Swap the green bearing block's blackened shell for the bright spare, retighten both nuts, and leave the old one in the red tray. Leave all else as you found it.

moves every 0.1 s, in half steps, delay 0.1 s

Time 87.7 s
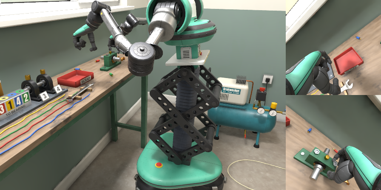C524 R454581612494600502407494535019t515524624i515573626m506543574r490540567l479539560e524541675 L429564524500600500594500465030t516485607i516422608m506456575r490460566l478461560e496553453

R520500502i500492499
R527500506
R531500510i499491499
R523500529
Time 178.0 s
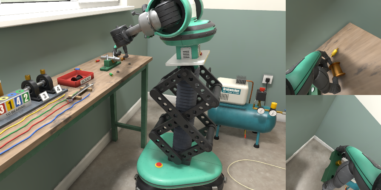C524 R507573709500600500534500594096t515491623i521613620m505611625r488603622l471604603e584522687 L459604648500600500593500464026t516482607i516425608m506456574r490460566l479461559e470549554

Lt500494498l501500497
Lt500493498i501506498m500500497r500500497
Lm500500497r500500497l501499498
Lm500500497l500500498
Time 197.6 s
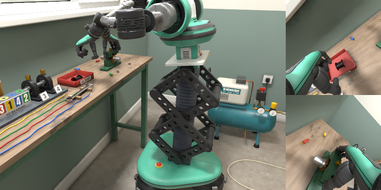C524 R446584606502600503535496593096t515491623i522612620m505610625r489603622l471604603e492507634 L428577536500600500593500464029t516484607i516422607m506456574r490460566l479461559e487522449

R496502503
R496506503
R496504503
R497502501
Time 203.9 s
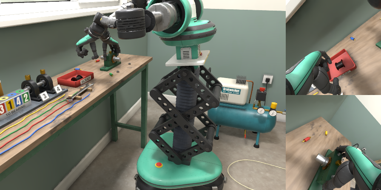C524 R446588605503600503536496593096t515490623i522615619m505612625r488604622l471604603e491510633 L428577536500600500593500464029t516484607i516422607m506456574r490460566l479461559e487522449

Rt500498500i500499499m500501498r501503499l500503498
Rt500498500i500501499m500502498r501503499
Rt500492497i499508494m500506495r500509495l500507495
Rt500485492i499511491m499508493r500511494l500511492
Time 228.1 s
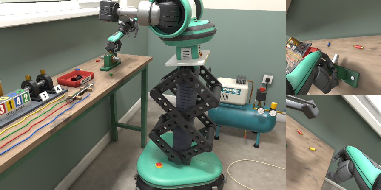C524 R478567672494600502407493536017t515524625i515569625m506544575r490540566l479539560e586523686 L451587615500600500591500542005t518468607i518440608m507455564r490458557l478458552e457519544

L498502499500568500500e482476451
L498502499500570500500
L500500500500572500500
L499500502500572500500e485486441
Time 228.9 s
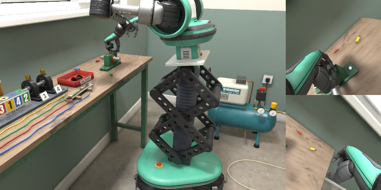C524 R477566672494600502407493536017t515524625i515569625m506544575r490540566l479539560e586523686 L450587615500600499585500448005t517468607i518440608m507455564r490458557l478458552e451513523

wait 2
Li501504498
Lt500499500i500501500
Lt500501500i500499500
Lt500502500i500499500
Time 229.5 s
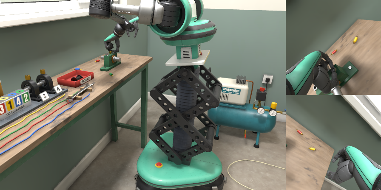C524 R478567672494600502407493536017t515524625i515569625m506544575r490540566l479539560e586522686 L450587615499600500584501446005t517468607i518439608m507455564r490458557l478458552e451512521

L500500500t500503501i500498500
Lt500503500i500498500
Lt500506501i499494500m500500502r500501501l500501501
Lt500505499i499493500m500501505r500502503l500502504
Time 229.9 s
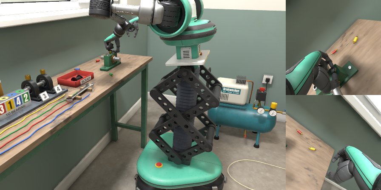C524 R478567672494600502407493536017t515524625i515569625m506544575r490540566l479539560e586522686 L450587615500600500584500446010t517471607i518437608m507455564r490458557l478458552e451512521

Lm500500506r501503504l500501503
Lm500500506r500501506l500500503
Lm500501505l500500503
L500498500r500499503l500500502
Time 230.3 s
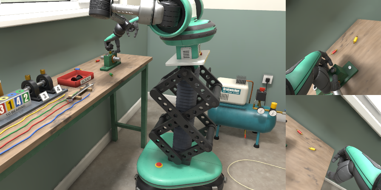C524 R478567672494600502407493536017t515524625i515569625m506544575r490540566l479539560e586522686 L450587615499600500584500446017t518476606i517430608m507456571r490460563l478460556e451512521

L500496500r500500502l501500502
L500488500m500500501r500500502
L499478497
L498464487l500501501
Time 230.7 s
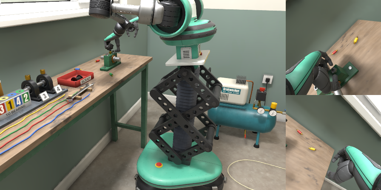C524 R478567672494600502407493536017t515524625i515569625m506544575r490540566l479539560e586522686 L450585615499600500584501446017t518476606i517430608m507457574r490460566l479460558e451512521

R499500497 L494454474498498499500
R494502483 L486458444498492499500e501474445
R486502464 L479470415500488500500e504476420
R472504439 L474480396500488500500e509484397
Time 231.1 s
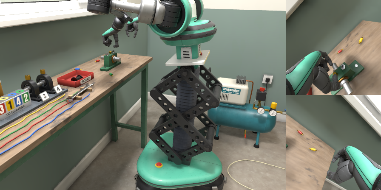C524 R477567670494600502407493536017t515524625i515569625m506544575r490540566l479539560e585522686 L448577606500600500586500449017t518476606i517430608m506457574r490460566l478461559e451508514

R461506418 L471482392500486500500l501500500e516492397
R458510408 L472484390500486500500e526494393
R459512406 L472486390498486499500
R456508407500500500500e383442492 L471482392498486499500
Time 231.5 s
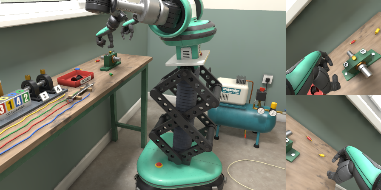C524 R468569651494600503407493536017t515524625i515569625m506544575r490540566l479539560e564511689 L441573581499600501591501459017t517476606i517430608m506457574r490460566l479461559e456506486

R456508407e380446481 L472482390498486499500
R456506407 L474482391498486499500
R457508405 L474482391498486499500
R457508405 L471482392500486500500
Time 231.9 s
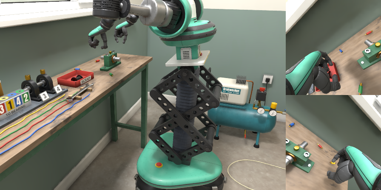C524 R460570633494600503407494536017t515524625i515569625m506544575r490540566l479539560e544503686 L436569561500600500594500467017t517476606i517430608m506457574r490460566l479461559e465508470

R459510406 L471482392500486500500
R459510406 L473482393498486499500
R458510408 L474484399498488499500
R462514412e419500432 L480488420500490500500
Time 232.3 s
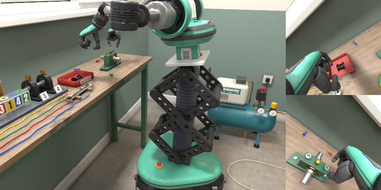C524 R451573614495600503407494536017t515524625i515569625m506544575r490540566l479539560e522500675 L430566538500600500597500477017t517476606i517430608m506457574r490460566l479461559e482516452

R467520420e430506433 L486490447499492502500
R477518439e450508449 L493494476
R485514462
R492506482 L500500500
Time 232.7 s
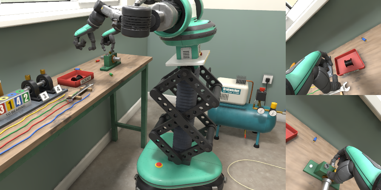C524 R444576598495600503407494536017t515524625i515569625m506544575r490540566l479539560e507501661 L428564528500600500598500481017t517476606i517430608m506457574r490460566l479461559e492519447

hold
hold
hold
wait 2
R499498502 L501500503
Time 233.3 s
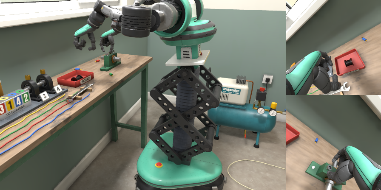C524 R444577597494600502407494536017t515524625i515569625m506544575r490540566l479539560e505502659 L428564528500600500598500481017t517476606i517430608m506457574r490460566l479461559e492519447

hold
hold
hold
R516504512
R529510518
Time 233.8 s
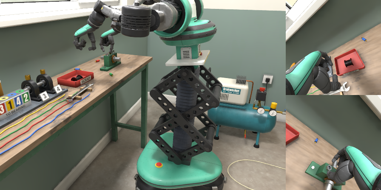C524 R443577597494600502407494536017t515524625i515569625m506544575r490540566l479539560e505502659 L428564528500600500598500481017t517476606i517430608m506457574r490460566l479461559e492519447

R523518515 L499498502
R510522506
R502520501
R498514499
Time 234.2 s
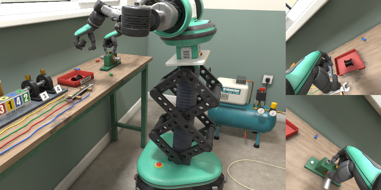C524 R448580600494600502407494536017t515524625i515569625m506544575r490540566l479539560e507503662 L428564528500600500598500481017t517476606i517430608m506457574r490460566l479461559e491519447

hold
hold
R500484500
R498468495
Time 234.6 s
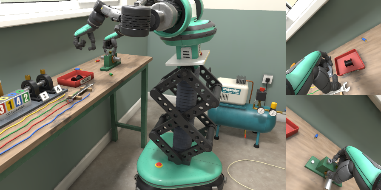C524 R447582600494600502407494536017t515524625i515569625m506544575r490540566l479539560e507504662 L428564528500600500598500481017t517476606i517430608m506457574r490460566l479461559e491519447

R488472473
R481490453
R486512460 L501500498
R494524485
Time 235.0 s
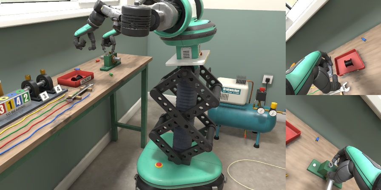C524 R445577595494600502407494536017t515524625i515570625m506544575r490540566l479539560e504502658 L428564528500600500598500481017t517476606i517430608m506457574r490460566l479461559e491519447

R508520507
R517508514
R515500518
R508500518
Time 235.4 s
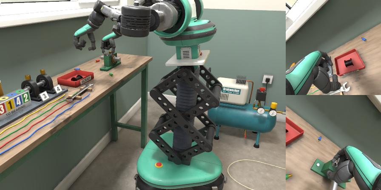C524 R446581594494600502407494536018t515524625i515571625m506544575r490540566l479539560e503504657 L428564528500600500598500481017t517476606i517430608m506457574r490460566l479461559e492519447

R512500516i500496500
R516500513500500500500i500494500
R519500506i500493499
R519500499i500491499
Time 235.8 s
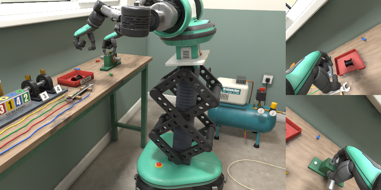C524 R448581597494600502407493536020t515524625i515575626m506544575r490540566l479539560e505503660 L428564528500600500598500481017t517476606i517430608m506457574r490460566l479461559e492519447

R517500491i501490499
R516500484i501489498
R518500476i502488498
R518500469i502486498
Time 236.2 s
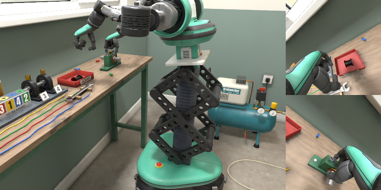C524 R450581597494600503407493537020t515524625i513576626m506544575r490540566l479539560e506503660 L428564529500600500598500481017t517476606i517430608m506457574r490460566l479461559e491519447

R503498458i503486498
R480498459i502492498
R463500484i500503501
R462500511i499507502
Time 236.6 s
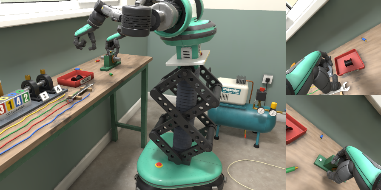C524 R451581590494600503407494536013t515524625i516561624m506543575r490540566l479539560e502504656 L428564528500600500598500481017t517476606i517430608m506457574r490460566l479461559e492519447

R481498526i499507502
R500498528i499504500
R509498521
R508500518
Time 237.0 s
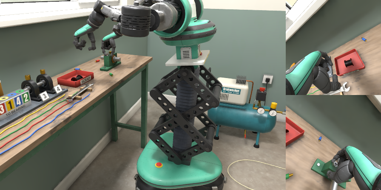C524 R446581594494600502407494535017t515524625i516570626m506544575r490540566l479539560e503504657 L428564528500600500598500481017t517476606i517430608m506457574r490460566l479461559e492519447

R512500516
R516500513i499495499
R519500506
R519500499i500493499
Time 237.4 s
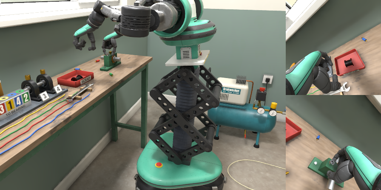C524 R447581597494600502407493535019t515524625i515574626m506544575r490540566l479539560e505504660 L428564528500600500598500481017t517476606i517430608m506457574r490460566l479461559e492519447

R518500492i501491499
R516500484i501490499
R518500476i502489498
R520500468i502487498
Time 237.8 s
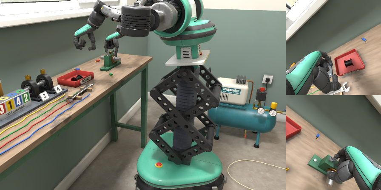C524 R450581597494600503407493536020t515524625i513575626m506544575r490540566l479539560e506504661 L428564529500600500598500481017t517476606i517430608m506457574r490460566l479461559e491519447

R505500459i503486498e482494474
R480498454i502489498e477496467
R464500482i500501500
R464500507i499506501
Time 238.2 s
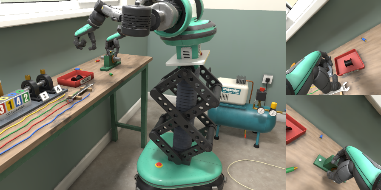C524 R451581591494600503407493536014t515524625i516562624m506543575r490540566l479539560e502503656 L428564528500600500598500481017t517476606i517430608m506457574r490460566l479461559e492519447

R482500524i499507502
R500498528
R508498523
R508500518
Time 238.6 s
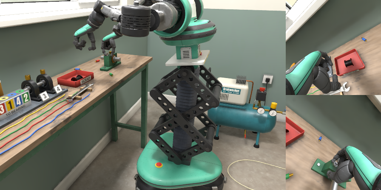C524 R446581594494600502407494535017t515524625i516570626m506544575r490540566l479539560e503503657 L428564528500600500598500481017t517476606i517430608m506457574r490460566l479461559e492519447

R512502516i499497499
R516500513
R519500506i499494498
R522500498i500493498
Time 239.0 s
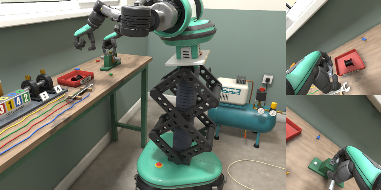C524 R447581597494600502407493535019t515524625i515574626m506544575r490540566l479539560e505503660 L428564528500600500598500481017t517476606i517430608m506457574r490460566l479461559e492519447

R518500492i501491498
R516500484i501490499
R518498476i502489499
R519498467i502488499
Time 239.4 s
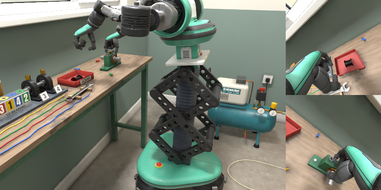C524 R451581597494600503407493537020t515524625i514575626m506544575r490540566l479539560e505503660 L428564529500600500598500481017t517476606i517430608m506457574r490460566l479461559e491519447

R503498458i502486498
R480498454i502490498
R464502482i500502500
R463500509i499506501
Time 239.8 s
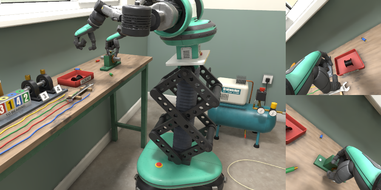C524 R451581591494600503407494536014t515524625i516562624m506543574r490540566l479539560e502503656 L428564528500600500598500481017t517476606i517430608m506457574r490460566l479461559e492519447

R481498526i499507502
R502498529
R509498521i500502500
R508500518
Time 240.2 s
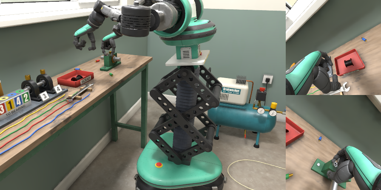C524 R446581594494600502407494535018t515524625i515570626m506544575r490540566l479539560e503504657 L428564528500600500598500481017t517476606i517430608m506457574r490460566l479461559e492519447

R512502516i499496499
R516500513
R519500506i500494499
R520500497i500492499
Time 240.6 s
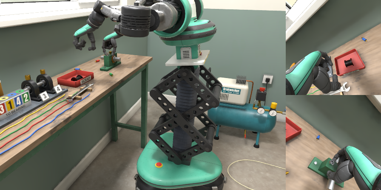C524 R447581597494600502407493535019t515524625i515574626m506544575r490540566l479539560e505503660 L428564528500600500598500481017t517476606i517430608m506457574r490460566l479461559e492519447

R517500491
R517500486i501490499
R520494488i502489498
R522486494i502487498
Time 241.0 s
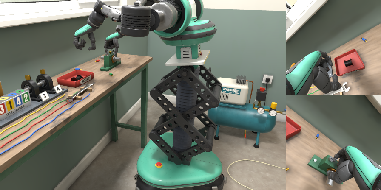C524 R450581597494600503407493536020t515524625i514575626m506544575r490540566l479539560e506503661 L428564529500600500598500481017t517476606i517430608m506457574r490460566l479461559e492519447

R514478496i502489498
R498480499i500501500
R465486501i500505501
R437494502i499506501
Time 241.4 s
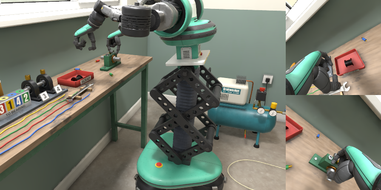C524 R453578596494600502407493536014t515524625i516563624m506543575r490540566l479539560e507501661 L428564528500600500598500481017t517476606i517430608m506457574r490460566l479461559e492519447

R451498502
hold
hold
R502498501
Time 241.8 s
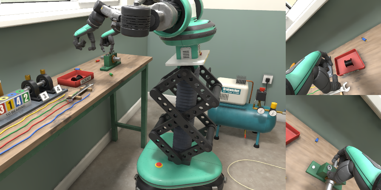C524 R444577597495600502407494535017t515524625i515569625m506544575r490540566l479539560e505502659 L428564528500600500598500481017t517476606i517430608m506457574r490460566l479461559e492519447

R501500498
R500500484
R502504471
R503516479
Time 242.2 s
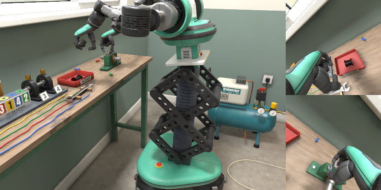C524 R444577596494600502407494536017t515524625i515569625m506544575r490540566l479539560e504502658 L428564528500600500598500481017t517476606i517430608m506457574r490460566l479461559e492519447

R504528493
R510522506
R516508513
R512500516
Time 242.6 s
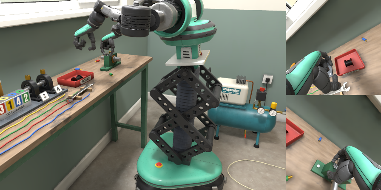C524 R445581593494600502407494536017t515524625i515569625m506544575r490540566l479539560e503504657 L428564528500600500598500481017t517476606i517430608m506457574r490460566l479461559e492519447

R508500518
R511500513i500497500
R515500511i500496500
R517500507i500494500
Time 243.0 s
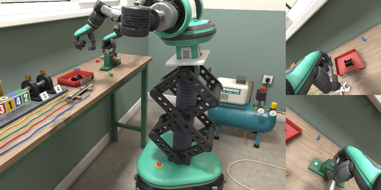C524 R447581596494600502407493535019t515524625i515573626m506544575r490540566l479539560e505504659 L428564528500600500598500481017t517476606i517430608m506457574r490460566l479461559e492519447

R518500501i500492499
R517500494
R517500486i501489498
R520498477i502488498
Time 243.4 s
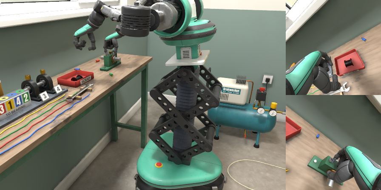C524 R450581597494600503407493536020t515524625i513576626m506544575r490540566l479539560e505504660 L428564528500600500598500481017t517476606i517430608m506457574r490460566l479461559e492519447

R519498470i503486498
R503498458i503483497
R482498451i503484497
R461500476i501497499
